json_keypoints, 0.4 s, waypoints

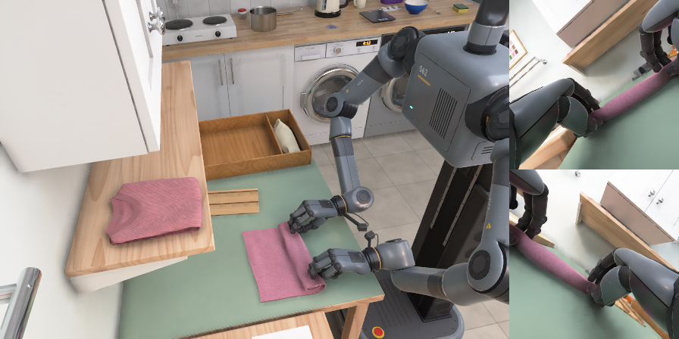R 476 20 849, 74 7 -67, 67 5 74, 4, tips 17 39 121, 25 59 124, 6 58 123, -14 43 56. L 463 181 849, 74 -1 -67, -67 -3 -74, 9, tips 17 -35 123, 25 -61 124, 6 -59 123, -14 -43 57. Base. Camera 686 715 1699, -10 -76 -64, -98 17 -5
{"right": {"points": [387.5, 11.4, 929.5, 468.5, 19.8, 840.6, 484.2, 20.9, 858.1], "thumb": [17.3, 38.8, 121.5], "index": [24.6, 59.4, 123.8], "middle": [5.6, 58.2, 123.1], "ring": [-13.5, 42.5, 56.3]}, "left": {"points": [373.7, 182.6, 929.8, 453.0, 180.7, 838.6, 472.3, 181.5, 860.0], "thumb": [17.2, -34.9, 122.9], "index": [24.8, -61.2, 124.1], "middle": [5.6, -59.3, 123.1], "ring": [-13.6, -43.0, 56.9]}, "base": [0.0, 0.0, 0.000]}

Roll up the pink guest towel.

{"right": {"points": [380.5, 10.6, 930.3, 461.6, 19.5, 841.8, 475.1, 20.3, 856.5], "thumb": [18.3, 44.9, 119.4], "index": [24.7, 55.0, 122.5], "middle": [5.6, 55.7, 122.1], "ring": [-13.4, 42.2, 56.3]}, "left": {"points": [367.9, 182.3, 930.8, 449.4, 180.7, 842.2, 463.0, 181.3, 856.9], "thumb": [18.3, -45.3, 119.7], "index": [23.9, -55.3, 122.3], "middle": [5.6, -55.9, 122.0], "ring": [-13.4, -42.6, 57.6]}}
